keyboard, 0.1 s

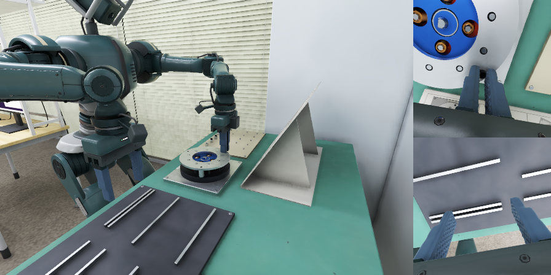R -182 250 401, 0 100 1, -46 1 -89, 71. L 51 295 680, 0 100 0, 47 0 88, 9. Base. Camera 363, -1 35 94, 100 3 0

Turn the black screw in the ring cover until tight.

L> e12 x9
